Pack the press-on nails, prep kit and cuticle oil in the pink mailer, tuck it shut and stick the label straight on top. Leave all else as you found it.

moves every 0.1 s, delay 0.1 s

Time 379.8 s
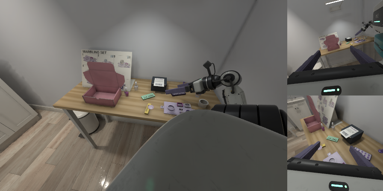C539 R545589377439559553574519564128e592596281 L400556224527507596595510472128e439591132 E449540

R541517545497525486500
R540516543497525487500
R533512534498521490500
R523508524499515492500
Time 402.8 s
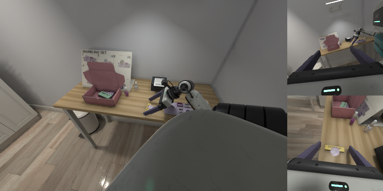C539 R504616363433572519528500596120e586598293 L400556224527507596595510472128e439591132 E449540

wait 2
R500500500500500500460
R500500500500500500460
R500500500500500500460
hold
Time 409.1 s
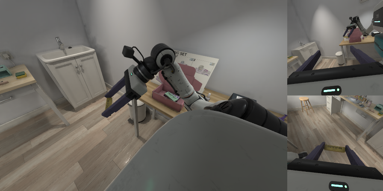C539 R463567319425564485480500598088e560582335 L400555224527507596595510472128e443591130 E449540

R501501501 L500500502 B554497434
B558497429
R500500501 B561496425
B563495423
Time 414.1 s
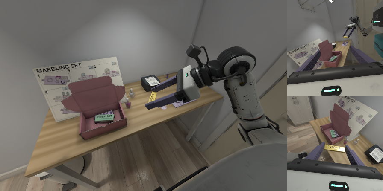C541 R518567325430564530539500592088e608581284 L413555281577507564563510423128e394590184 E483541

hold
hold
hold
hold
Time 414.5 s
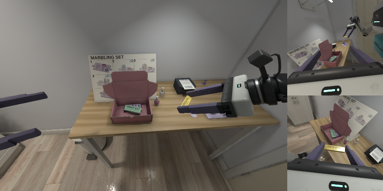C541 R538566319438564545558500581088e617581260 L426555299589507546545510411128e386590208 E496542

hold
hold
hold
R491503512500503500500
R482507525499507500500
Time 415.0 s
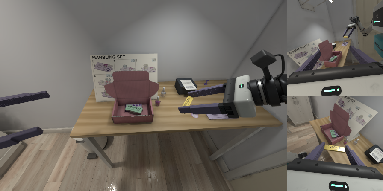C541 R537567321439565546560500580088e617581261 L426555299589507546545510411128e386590208 E496542

R473511534499511499500e480500533
R468514539499515499500e469504538
R464516538499518499500e460507539
R461519534498520500500
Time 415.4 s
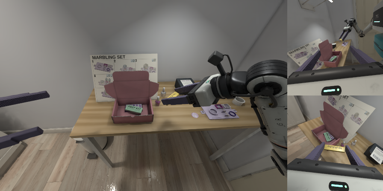C541 R526572335449567554573501569088e609581272 L426555299589507546545510411128e386590208 E496542

R458522527498522499500
R456523521498524499500e450498533
R455523516499524499500e454486533
R455523513499522499500e453480531
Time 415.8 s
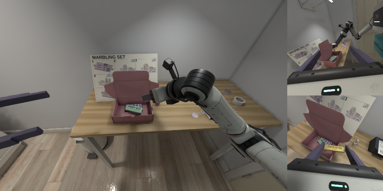C541 R507582346470570565591501540088e587583288 L426555299589507546545510411128e386590208 E496542

R454522512498520499500e451476528
R456520512498518500500e451475523
R466515510499513500500e462478516
R477510508500508500500e475483510
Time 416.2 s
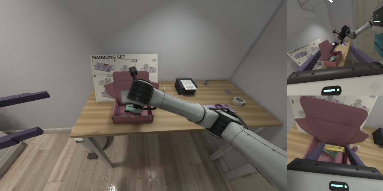C541 R488591351492572569599500512088e566573300 L426555299589507546545510411128e386590208 E496542

R487506505500504501500e487488506
R494503502e495492503
Re499495502
hold
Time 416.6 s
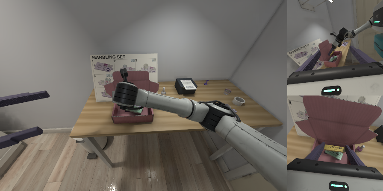C541 R483594353495572570600500507088e558567303 L426555299589507546545510411128e386590208 E496542

R500500500
hold
R500502500
R500513500499501499500e503495502
R501525501e506490504
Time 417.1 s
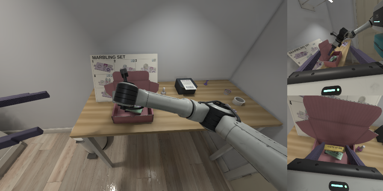C541 R483594353495572570600500507088e559567303 L426555299589507546545510411128e386590208 E496542

R501529501e507490504
R500529500e506491504
R500524500e504490504
R500517500500500500512e502492503
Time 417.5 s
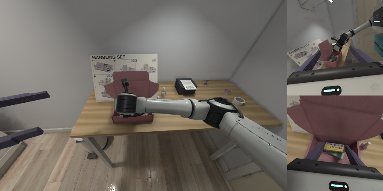C541 R483607353496572569600499506088e561562305 L426555299589507546545510411128e386590208 E496542

R500508499e501496501
Re501499500
hold
R500501500
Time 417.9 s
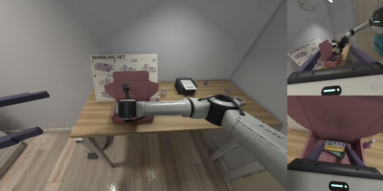C541 R483610353496572570600499506088e561561305 L426555299589507546545510411128e386590208 E496542

hold
hold
hold
R500489500e501487504 L504503514498501504482
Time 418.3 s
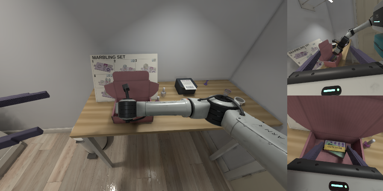C541 R483610353496572569600499506100e561561305 L426555299589507546545510411128e386590208 E496542

R500479500e501477507 L508505529496503508460
R500473501e501477506 L511507540494504511460
R500473500 L512508546493504512460
R500477500 L511508544494503512500
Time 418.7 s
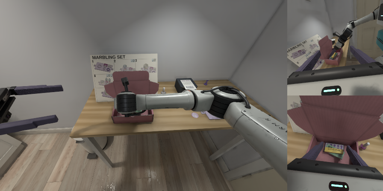C541 R483600353496572570600499506100e561552307 L431558315589524538537508408111e374577223 E496542

R500484500 L508508540495502512460
R501487500 L507507538495502511460e502487549
R506490498497498497500 L507507541494502511460e516499560
R512492496494496494487 L511508545494503512460e523496565
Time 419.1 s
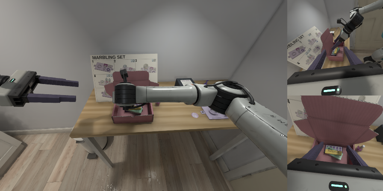C541 R485594353497573568600498507100e562549308 L434561333586542531531505405056e374570246 E496542

R520489494491493490500 L512508547494503513474e526484565
R529485491486491488460 L512508549493503514500
R534481490481488490460 L510506541494503513500
R537477490476485494460 L507504529496502510500
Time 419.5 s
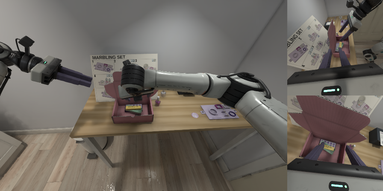C541 R496587349500585552596485523070e570541308 L439565352578560520525500403030e386560272 E496542

R532474493475483502460 L504502517498501506500
R525473497477482510460 L502501509
R519474502482481517460
R515474507488481521460
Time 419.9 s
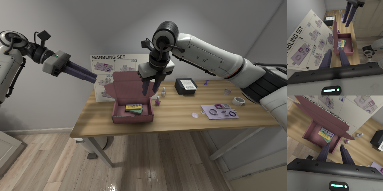C541 R507577348484596522588504547034e581538306 L440566357575564518524499403030e390556278 E496542

R513476512495481522477
R511478515502481521500
R511481517508481519500
R510483517513482518500
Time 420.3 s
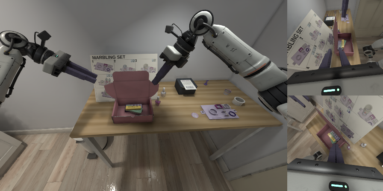C541 R513566354446584508561532573000e595543300 L440566357575564518524500403030e390556278 E496542

R509485517517482516500
R508487517520483513500
R506489515521485509500
R504491512521487506500
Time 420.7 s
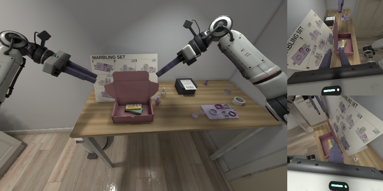C541 R516560361428568513534518592000e601549297 L440566357575564518524500403030e390556278 E496542

R503494508517489504500
R502496505512493502500
R501498503507496501500
R500499502504498500500
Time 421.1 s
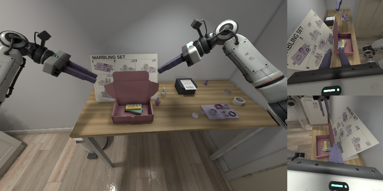C541 R517558364424562517523502597000e602551295 L440566357575564518524500403030e390556278 E496542

R499500501
R499500500
hold
hold
R494501509500495501500 L508507504501505499500
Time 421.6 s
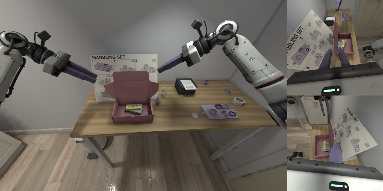C541 R517558364423562517521499598000e602551295 L440566357575564518524500403030e390556278 E496542

R488501517499490501500 L516515508502511499500
R482503520499487500500 L520519509501512498500
R479503516500488500500 L521518507501510498500
R474503508501493501500 L522519505501505498500
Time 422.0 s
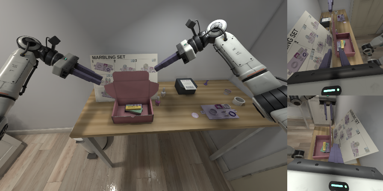C541 R512558370421561506509501600000e591548302 L446571360578562510511501401030e396556283 E496542

R471504501501497502500 L523520504501501498500
R470505498500499502500 L523520502501500498500
R471505497500500502500 L523520501500500498500
R474505496500500502500 L521519501500500498500
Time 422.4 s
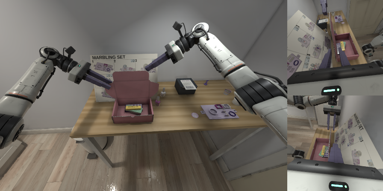C541 R500560371419559500500501600000e580546306 L456579361580560506506502400030e401560285 E496542

R478504496500500502500 L519516502
R487502498 L511509501500500499500
hold
hold
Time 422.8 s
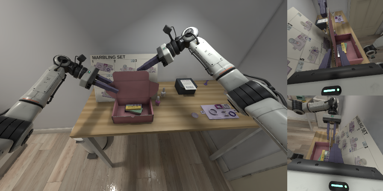C541 R491562370418557500501501600000e577549306 L463586362581558506506502400030e404564285 E496542

L500500500500500500470
hold
hold
hold
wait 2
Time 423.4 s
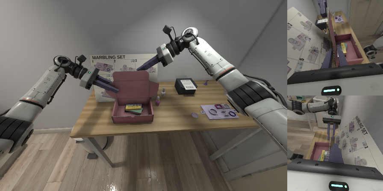C541 R491562370418557500501501600000e577549306 L463586362581558506506502400003e404564285 E496542

R500500499
R500499489
R501499479
R502502474
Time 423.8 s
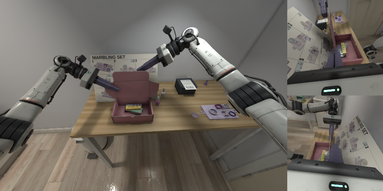C541 R491561366418557500501501600000e581551305 L463586362582558506506502400003e405564285 E496542

R502506473 L499500501500499500500
R501514474
R501522478
R502531485
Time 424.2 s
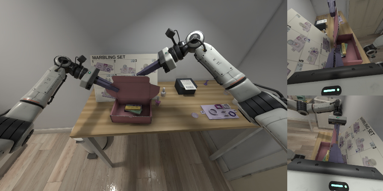C541 R491563356417556502502499600000e589558300 L464586362582557506504504400004e404565285 E496542

R502535493
R502532500
R503528504
R513516503
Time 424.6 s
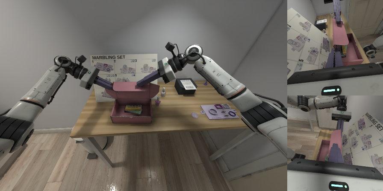C541 R492573355417555502501499600000e591563298 L463586362582558505504503400003e405565285 E496542

R524500501499500496500
R532484501500501495500
R535481501500501495526
R532486505500501493500
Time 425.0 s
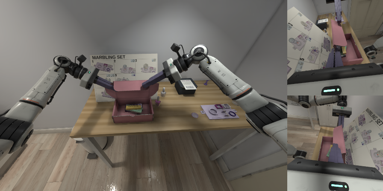C541 R502571355420560501502500600000e597559296 L463586362581558507507502400003e404565285 E496542

R528492510500500489530
R522498515500499485500
R518503517500499484500
R516505517501500484500
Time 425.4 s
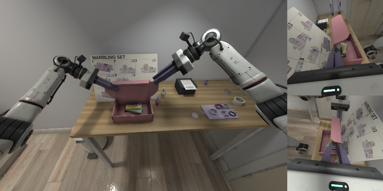C541 R514569360431573501501499600030e594549300 L463586362582558507507502400003e404565285 E496542

R513505514501500486500 L500500499500500500528
R507502508501500492500
L500500500
hold
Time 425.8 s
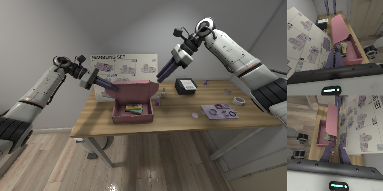C541 R518570364443582502501498600030e590544303 L463586362582557507507502400015e404565284 E496542

R500501500500500500500
hold
R500500500
hold
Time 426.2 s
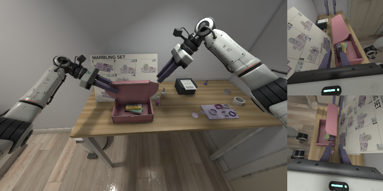C541 R518570364444583502501498600030e590544303 L463586362581558507507502400031e404565284 E496542

hold
R499510501500500498500 L494502500500499507500
R498520501500499495500 L487505499499498515500
R497524501500499494500 L483506499499498518500
R497523502501499494500 L482506498499498519500
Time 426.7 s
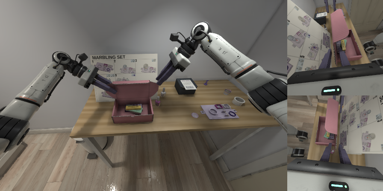C541 R518576365448585501500498600030e589545303 L459587362572569508508502400031e403563285 E496542

R497524502501499494500 L482505498498497519500
R498524502500500494500 L482504498498497519500
R498523501500500494500 L483504499499498517500
R497519501500499495470 L486504499499498515470
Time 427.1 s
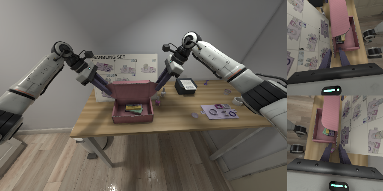C541 R517586366456590502499498600030e586547304 L452590361550586508512503401031e401556286 E496542

R498511501500499497500 L492502499499499509500
hold
L499500500
hold
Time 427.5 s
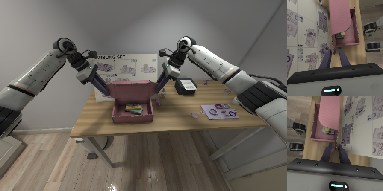C541 R516590366459591501498498600018e584548304 L449590361540591508512503401031e402553287 E496542

L500500500
hold
hold
hold
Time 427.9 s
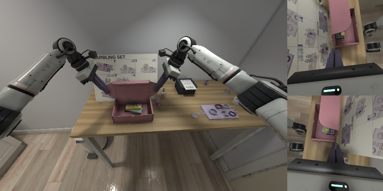C541 R516590366459591501497498600002e584548304 L449590361540591508512503401002e402553287 E496542

hold
R500500499500502500500 L500500500500498500500
R499500497500508500500 L501501498500492500500
R499500495500515500500 L502501495500485500500e490513490
R498500493500520501500 L503501493500480500500
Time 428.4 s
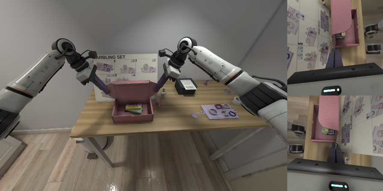C541 R516590365459591505506497600002e586548304 L449590360540591511521503402002e401554286 E496542

R498500492500524501500 L504501492500476500500
R497500492500526501500e512508493 L505501492500474499500
R495500492499526501500 L505501492499474499500
R495500492499526501500 L506501493499474499500
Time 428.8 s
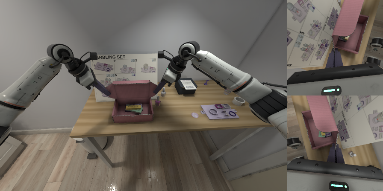C541 R515590362463591520541497591002e593551300 L450590357534590526555503416002e395560280 E496542

R494500493500526501500 L507501494500474499500
R493500494500526501500 L507501494499475500500
R493500494499526501500 L507501495499475500500
R493500495500526501500 L508501495500474499500
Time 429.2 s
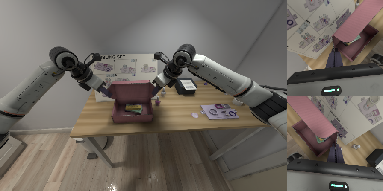C541 R513590358474590534577498564002e593553300 L453590354521590538586502448002e394563278 E496542

R492501495501526501500 L508501495501474499500
R492501495501526501500 L509502496502475499500e515508507
R492502495503525502500 L508502496503475499500
R493503494507523502500 L508504495507477498500e507503503
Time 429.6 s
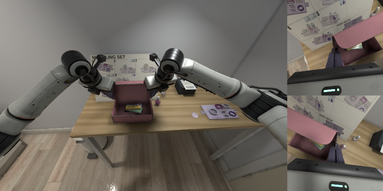C541 R509591356487588545596499529002e586554303 L457591352505588547599502486002e400566281 E496542

R494505494511521503500 L507506495511479498500e498498500
R495508493516514503500 L505508494516486499500e491500494
R497509493519508503500e504510496 L503510493519492500500e488509487
R499510492519503502500e510506495 L501510493519497500500
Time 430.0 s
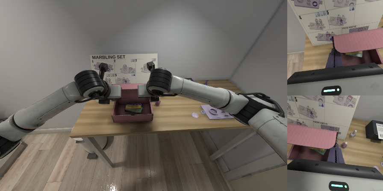C541 R507594353496574567600500506002e584559302 L459594349495574567600500508002e397568278 E496542

R500509494517501501500e508501497 L501509494517499501500
R500507496513500501500e505498499 L502507496513500501500e488490496
R500505497509500501500e503495501 L504504497509501501500e487460511
R499504498506500500500e500491503 L502504498506501501500e491442519
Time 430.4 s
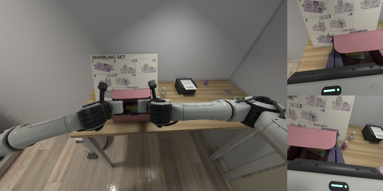C541 R508596351495559580600501505002e586559301 L460596347493559580600499509002e393568274 E496542

R499503498504499500500e499489504 L499503499504500500500e497449515
R499502499502499500500e499489504 L498502499502500500500e502468509
Re499492502 L499501500e503484506
R500501500500500500500
